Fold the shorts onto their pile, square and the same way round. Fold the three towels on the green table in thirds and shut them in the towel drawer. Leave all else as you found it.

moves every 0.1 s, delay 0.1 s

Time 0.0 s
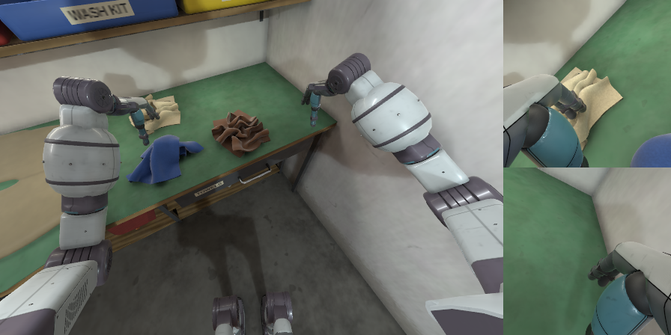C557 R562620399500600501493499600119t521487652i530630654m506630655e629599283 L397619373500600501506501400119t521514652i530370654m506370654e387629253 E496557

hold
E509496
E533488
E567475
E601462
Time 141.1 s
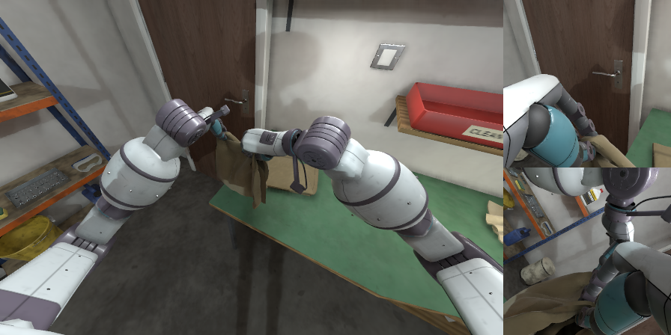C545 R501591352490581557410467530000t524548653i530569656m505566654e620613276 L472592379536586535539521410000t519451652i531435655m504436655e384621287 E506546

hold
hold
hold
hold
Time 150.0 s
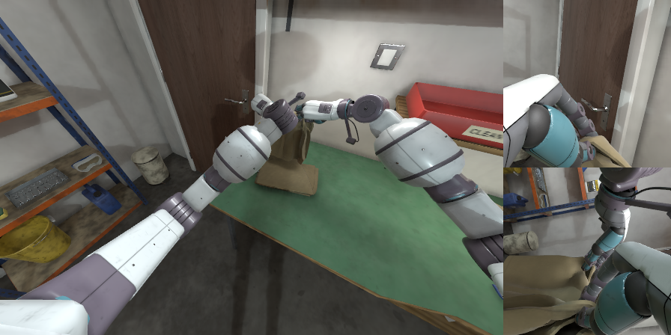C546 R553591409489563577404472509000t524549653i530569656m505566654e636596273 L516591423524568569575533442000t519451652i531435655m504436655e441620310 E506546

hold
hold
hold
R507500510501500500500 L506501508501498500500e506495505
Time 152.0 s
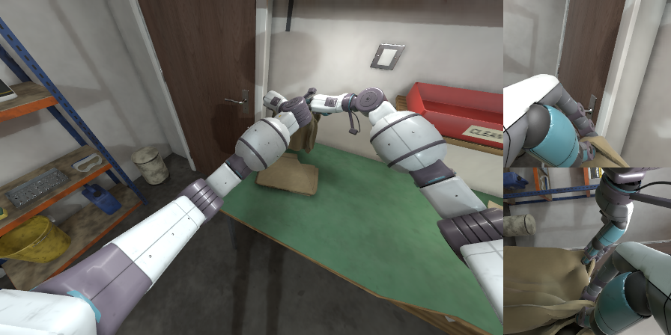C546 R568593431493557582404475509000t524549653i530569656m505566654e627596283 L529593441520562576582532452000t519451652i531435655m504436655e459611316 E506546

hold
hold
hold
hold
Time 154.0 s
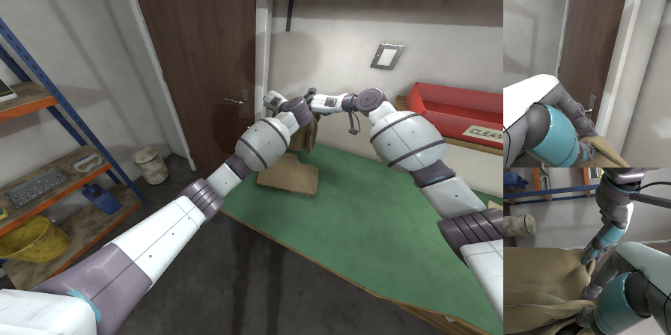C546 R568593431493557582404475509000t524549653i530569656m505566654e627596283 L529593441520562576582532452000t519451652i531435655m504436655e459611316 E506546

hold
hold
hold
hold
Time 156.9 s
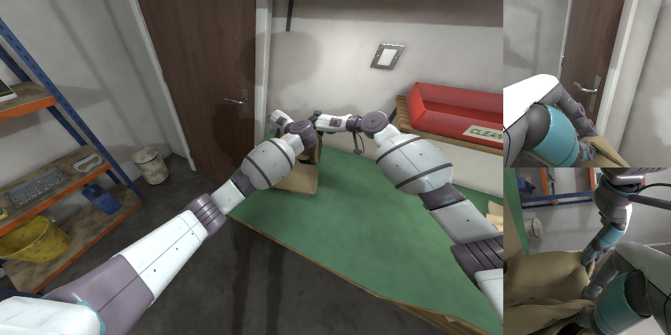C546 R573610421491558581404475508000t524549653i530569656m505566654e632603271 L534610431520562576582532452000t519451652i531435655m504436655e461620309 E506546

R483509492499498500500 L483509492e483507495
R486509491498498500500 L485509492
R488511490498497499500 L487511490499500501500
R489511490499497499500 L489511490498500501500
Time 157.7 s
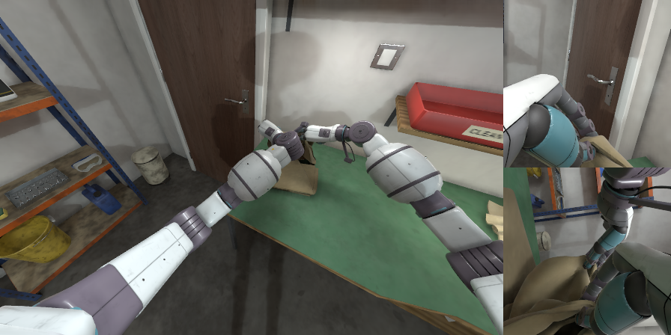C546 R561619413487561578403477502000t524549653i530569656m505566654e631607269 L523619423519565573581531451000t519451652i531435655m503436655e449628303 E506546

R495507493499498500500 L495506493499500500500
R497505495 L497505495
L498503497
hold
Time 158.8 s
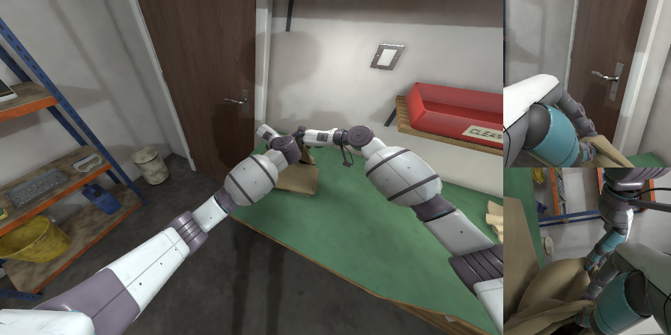C546 R559622410485562577403477500000t524549653i530569656m505566654e632607267 L521622421519566572581530450000t519451652i531435655m503436655e446631300 E506546

R498505493 L498505492498500501500e495502498
R497508488498499499500 L497508488e493504496
R497509485498499499500 L496509486498500501500
R497510484497499500500 L496510484497500501500
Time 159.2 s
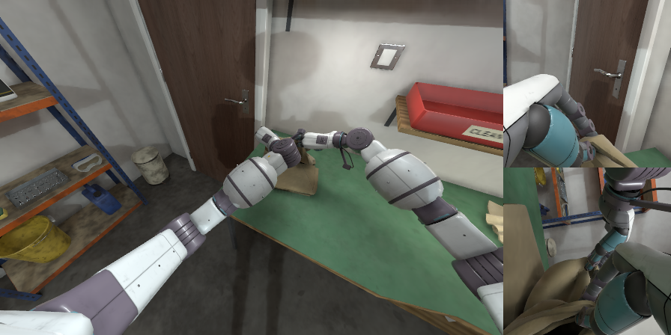C546 R558624406485564575403478500000t524549653i530569656m505566654e633607265 L520624417519568571581530450000t519451652i531435655m504436655e444632299 E506546

R496511484497499500500 L496510484497500501500
R497511485497498500500 L496511485497500501500
R497511485497498500500 L496511485497500500500
R497511485497499499500 L496512485497499500500
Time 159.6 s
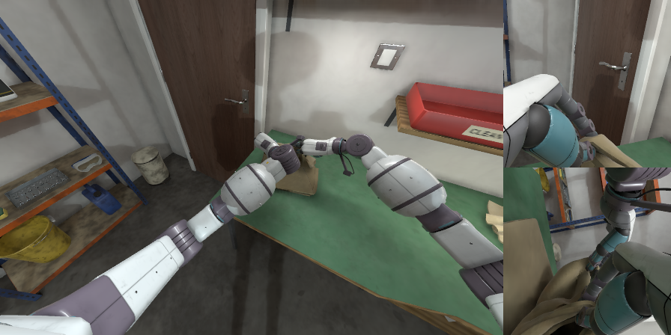C546 R557629400484567572403477499000t524549653i530569656m505566654e635608261 L518629410518571568581529448000t519451652i531435655m504436655e442635295 E506546

R496512484497499499500 L497511485497499501500e495505493
R497511484497498500500 L497510485496499501500e495504494
R497511485496498500500 L496512485496499501500e496506493
R497512486496498499500 L497512485496499500500e497507491
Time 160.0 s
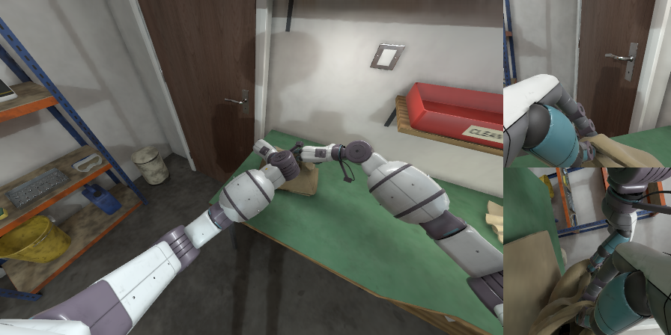C546 R556634393483570569402478498000t524549653i530569656m505565654e637609258 L517634404517574565581527448000t519451652i531435655m504436655e440638291 E506546

R497512485496498499500 L498511485496499500500
R498511485496498499500 L498510485496499500500
R498511485496498500500 L498512484496499501500
R497511485496498500500 L497511484496499501500
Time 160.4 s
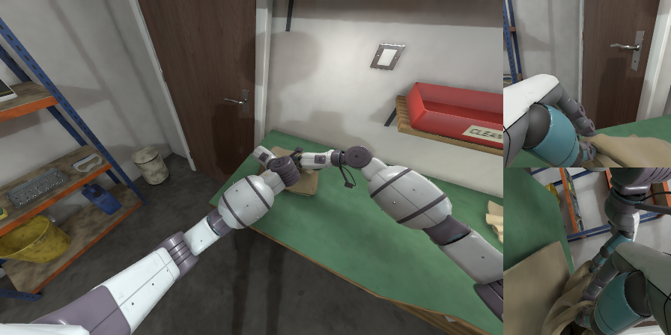C546 R555640387482574564402479497000t524549653i530569656m505565654e638609255 L516639397516578561582524448000t519451652i531435655m504436655e439641287 E506546

R497511485495498499500e505496496 L497511485496499500500
R496511485494498499500 L496511485495499500500
R496511485494498499500 L497511485494499501500e498503494
R496511484494499499500 L497511485494499501500e498503495
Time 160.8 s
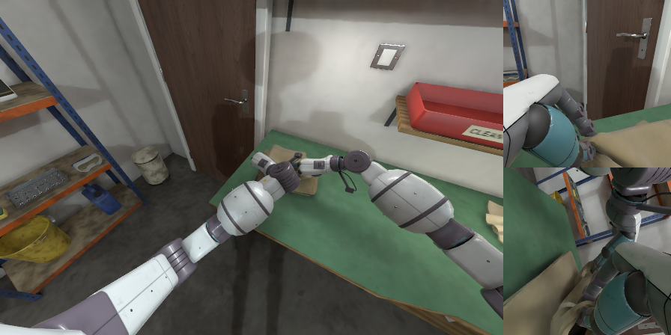C546 R553644380481579558402480496000t524549653i530569656m505565654e640608253 L514644390515581556582521447000t519451652i531435655m504436655e439643283 E506546

R497510485494499498500 L497511485494498501500e499504494
R497510486494498499500 L497510486495498501500
R497508489495498499500 L498507488495499501500
R498507491496499499500 L498506491
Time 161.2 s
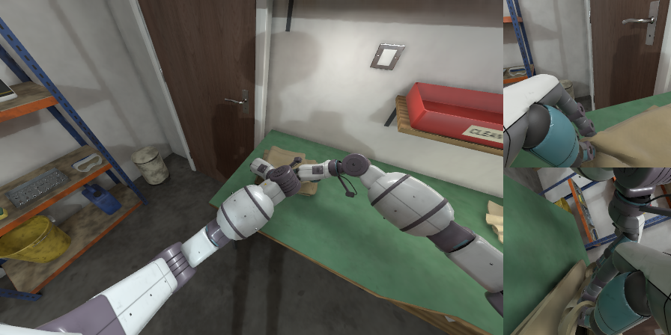C546 R552649374481584552402481495000t524549653i530569656m505565654e641607252 L513649384513585551583518448000t519451652i531435655m504436655e438645281 E506546

R499504493 L498504493497500501500
R499503496
R500502498499500500500 L500501499
R500501500
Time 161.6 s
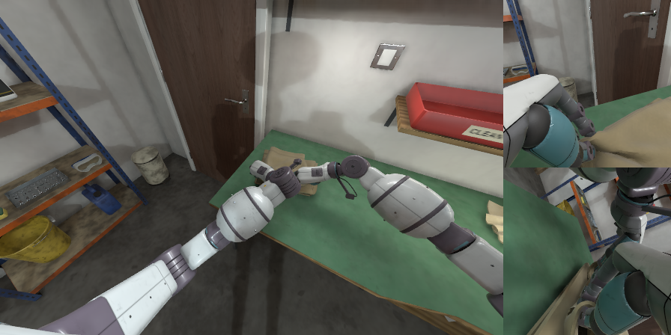C545 R551650372482585550402482495000t524549653i530569656m505565654e641607251 L513650382512587548583517447000t519451652i532435655m504436655e438646280 E506546

hold
hold
R499500497 L499500497
R498500494 L498500495
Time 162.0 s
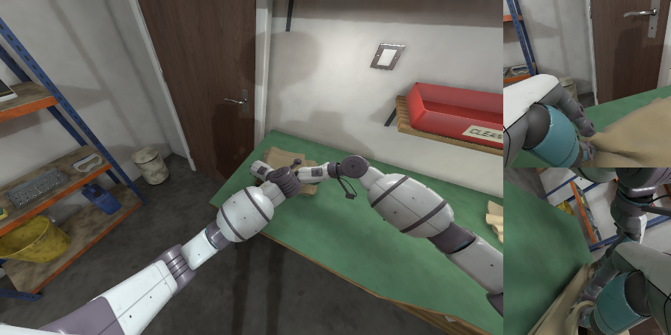C546 R551650371482585549402482496000t524549653i530569656m505565654e641607251 L513650382512587548583517447000t519451652i532435655m504436655e438646279 E506546

R498500493 L498500494
R499500493 L498500494
R499500496
hold
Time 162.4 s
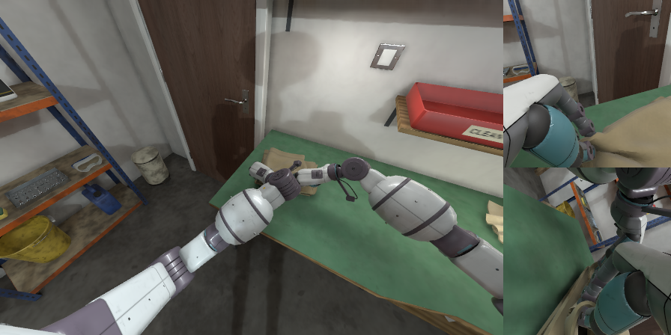C546 R551650369482585549402482496000t524549653i530569656m505565654e642607250 L512650379512587548583517447000t519451652i532435655m504436655e438646278 E506546

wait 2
Rt501531486i499476489
Rt500525490i499480492m502493497
Rt499518494i499484494m501495498
R501501500t499513496i500488496m501496499
R503501499t498511497i500490497m501497499
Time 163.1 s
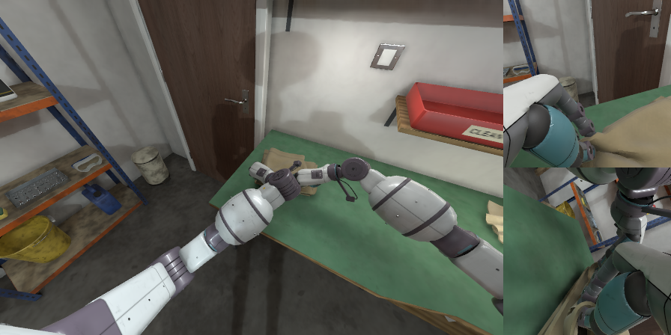C546 R550650369482585549402482496000t524548654i529569656m505565654e642607250 L512650379512587548583517447000t519451652i532435655m504436655e437646278 E506546

R506501498t498509497i500491497m501497499
R508500498t498508497i499492497m500498499
R508501498t498508498i499493498
R508501498t498507498
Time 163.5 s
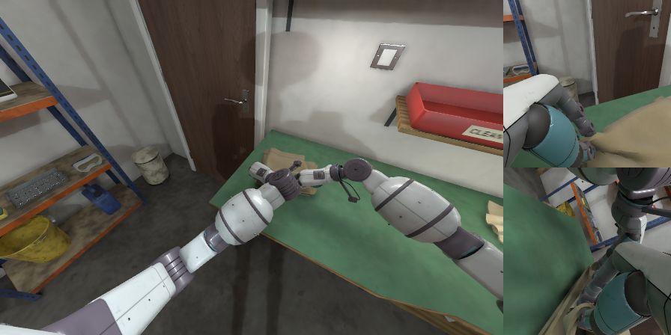C545 R553651368482585549402482495001t523546654i530568656m505567655e643607248 L512650379512587548583517447000t519451652i532435655m504436655e437646278 E506546

R508501498
R509501498t499506498i500493498
R510501498i500494498 Lt506468486
R510501498
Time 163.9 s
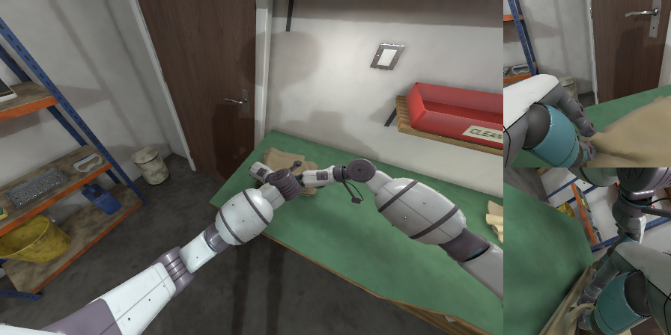C546 R555651367481585549402481495002t522546654i530569656m505569656e644606247 L512650379512587548583517447000t519451652i532435655m504436655e438646278 E506546

R510501498m501495498 L499501500500499500500
R511502498t500505499
R511502498
R511501498
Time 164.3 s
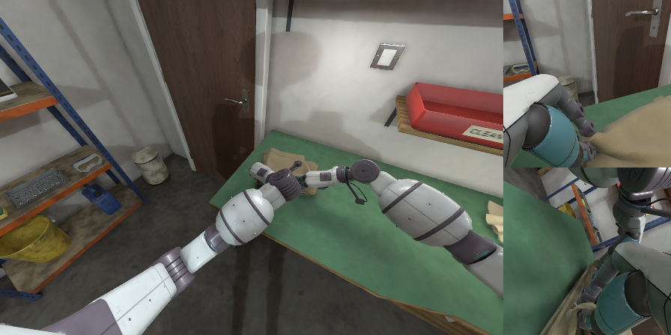C546 R559651366481585549402481495001t521548654i530569656m505570656e645605245 L512650379513587548583517447000t519452652i532435655m504436655e438647278 E506546

R509501499
hold
R503501500
hold
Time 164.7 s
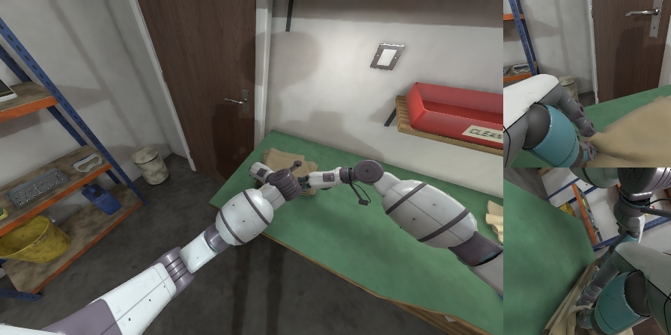C546 R561651366481585549402481495000t521548654i530569656m505569656e646605244 L512650379513587548583517447000t519452652i532435655m504436655e438647278 E506546

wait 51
R505501499
R508501499
R510501498
R509501498
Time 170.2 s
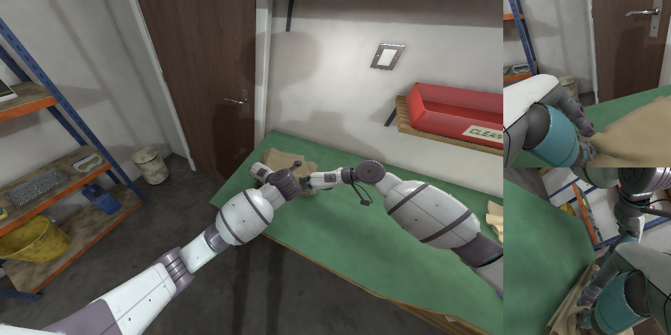C545 R562651365481585549402481495000t521548654i530568656m505569656e646604243 L512650379513587548583517447000t519452652i532435655m504436655e438647278 E506546

R509502499
R509501499e505494497
R509501498
R510501498
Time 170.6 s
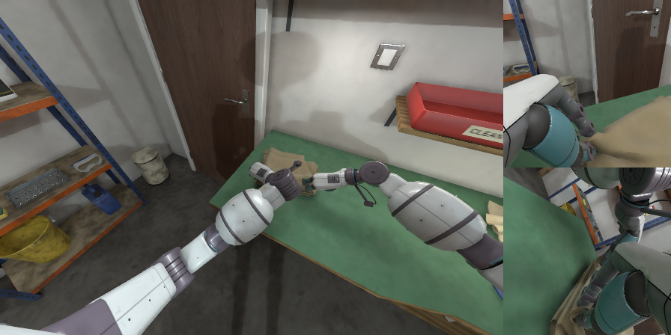C546 R565652364481585549402481495000t521548654i530569656m506567655e648603241 L512650379513587548583517447000t519452652i532435655m504436655e438646278 E506546

R510502498
R510501498
R510501498
R510501498 L498500501
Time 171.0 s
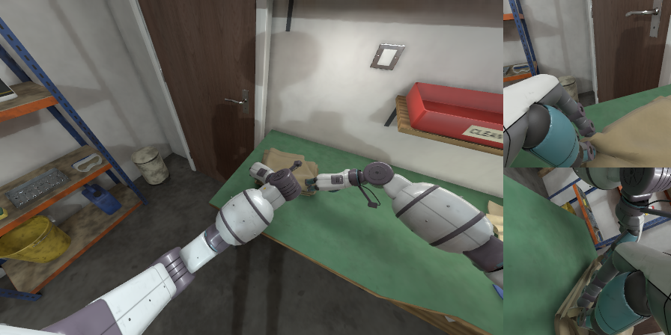C546 R568652363481585549402481495001t521548654i530571657m506568656e649602240 L512650379513587548583517447000t519452652i532435655m504436655e438647278 E506546

R508501499
R505501500
hold
hold
hold
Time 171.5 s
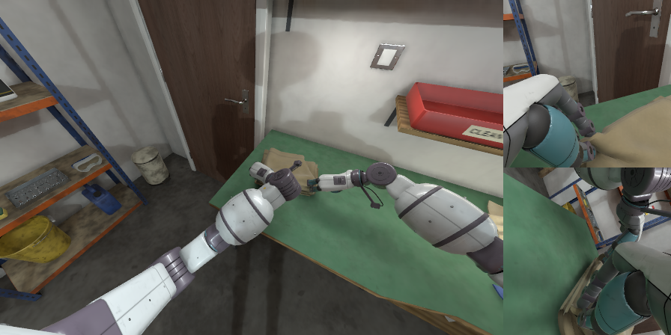C546 R570652363481585549402481495001t521548654i530569656m505569656e650602239 L512650379513587548583517447000t519452652i532435655m504436655e438646278 E506546

Rt501511497i499489497m501492497
Rt503522492i499481493m501489495
Rt504532486i499474489m501485493
Rt505534484i498472487m501484492
hold
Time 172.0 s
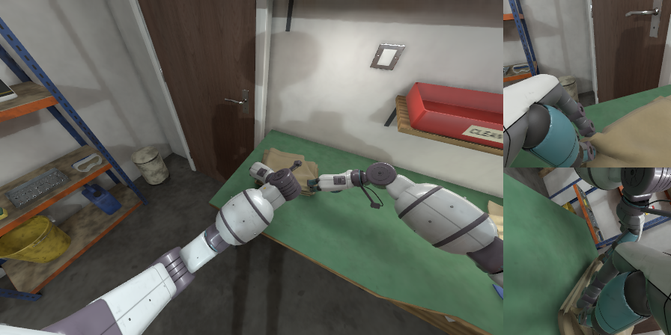C545 R570652363481585549402481495000t520551653i529568656m505568656e650602239 L512650379513587548583517447000t519452652i532435655m504436655e438646278 E506546

hold
Rt505532485
Lt505473490i497518492m503511495
Ri496474488 Lt504480493i498514494m503509496
Lt503486496i499510496m502507497
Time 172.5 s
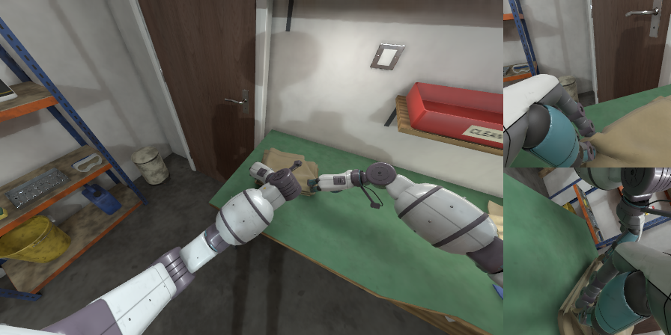C546 R570652363481585549402481495000t521552653i532567656m505567656e650602239 L512650379513587548583517447000t519452653i531435655m504436655e438646278 E506546

L495501501t503488496i500508497m501506497
L493502502t502490498i499506498m501505498
L491502503t502491498i499505498m501504498
L491501503t501491498i500504499
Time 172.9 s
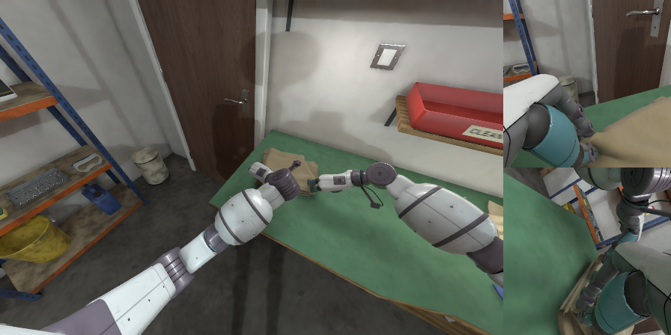C546 R570652363481585549402481495000t521552653i532567656m505566655e649602239 L511650379513587548583517447000t521456654i530435655m505437655e437647278 E506546

L491502503t500490497e490498501
L490502503t500490497
L490502503
L491502503t499489497i500502499
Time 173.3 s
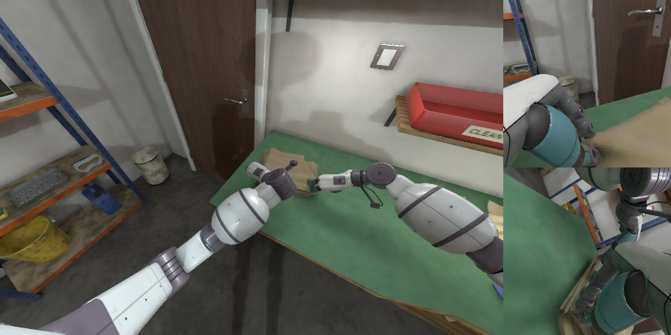C545 R570652363481585549402481495000t521552653i532567656m505566656e649602239 L509651380513587548583517447002t523460655i530436655m506439654e434646278 E506546

L493502502m500500501
Lt498487497
Li499500500
hold
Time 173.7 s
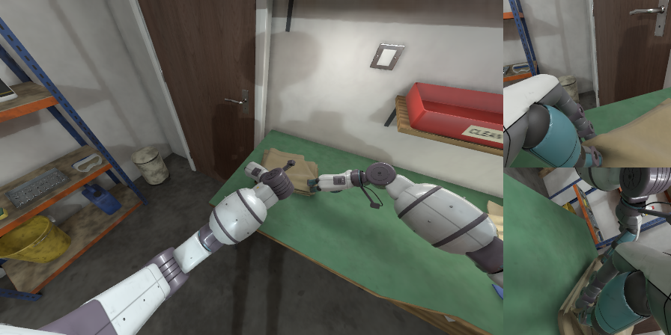C545 R570653363481585549402481495000t521552653i532567656m505566656e649602239 L507651380513587547583516447005t524464656i530437654m506439655e433646277 E506546

Lm500500499
Li500501500
Rt504531485i496475488 L496502502
R504500500t503520490i497484492m501493495 L495502502t497490498i500496501m500495501
R505500500t501499498i498501498m501506498 L494501502t497497498i500487501m500486501
R506500499t500484500i498513499m501514499 L493501502t497501497i500485500m500482501
R506499499t501481502i499516500m501514500 L494501503i500483501m500486500
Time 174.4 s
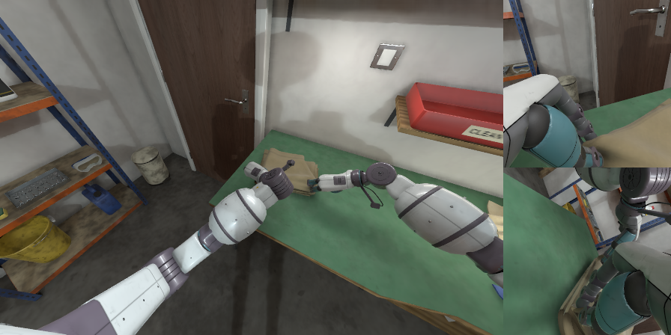C545 R570653363481585549402481495000t520552652i531569655m505569655e649602239 L506651381513587547583516447013t524466656i529433655m506434655e433646277 E506546

R505499499t501480502i499513499m500511500 L495500502t496497497i500492500m500491500
R503499500t500492501i499505500m500504500 L496499501
R502499500t500499500i500499500m499500500 L496499501i500500499
R502498500m500498500 L497499501t498497499
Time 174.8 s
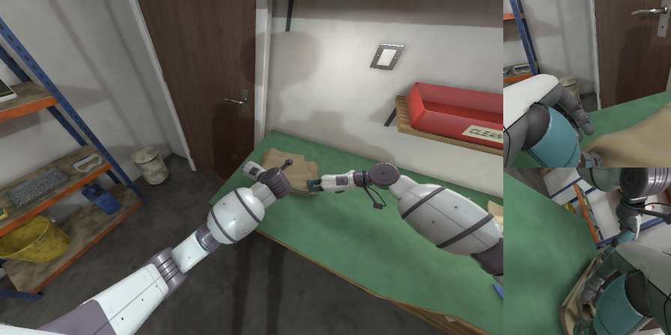C546 R573652362482585549402482495031t521532653i530584655m506584654e650601238 L504651381512587548583517447028t522468653i530419655m506419655e432646277 E506546

Ri500498500 L498499501
R501499500 Lt498497499
hold
Lt499497500
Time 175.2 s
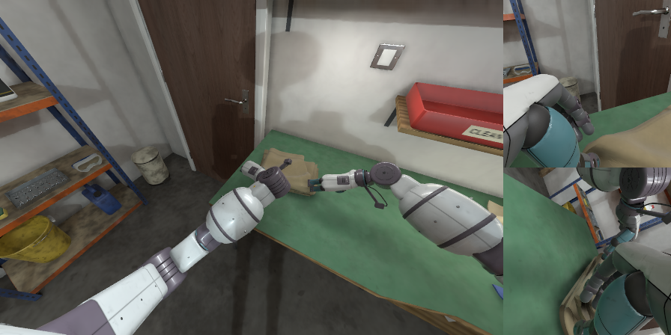C546 R573652362482585549402482496027t521534653i530582655m506582654e651600237 L504650382512587548583517448027t520466652i530418655m506418655e431646277 E506546

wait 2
R500489498t500497500i500503500m500503500 L498489499t500503500i500496500m500495500
R500478496t500493500i500507500m500507500 L496478498t500509500i500492500m500492500e496496507
R501471493500501500500t500491500i500509500m500509500 L493471498500502500500t501512500i500491500m500491500e493494510
R501473491499503500500 L492474497500503501500e491494509
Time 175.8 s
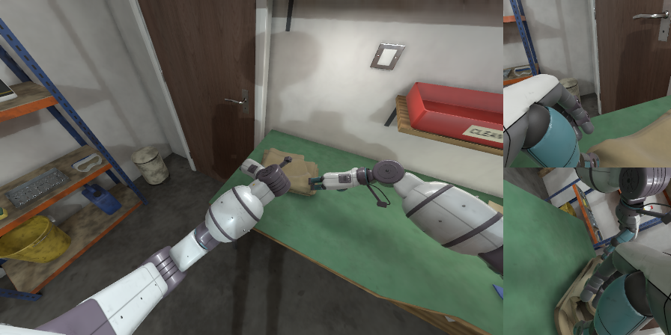C546 R573647362482585549402482496033t521531653i530585655m506584654e652598237 L503646381512587548583517447033t520468653i530415655m506414655e431645279 E506546

R502479491498507501500 L492479498500506503500t501504501
R503485491497511502500 L492486499499510505500
R504490490497513502500 L491491500498512506500
R505490490497514502500 L491491501499512506500t500499500
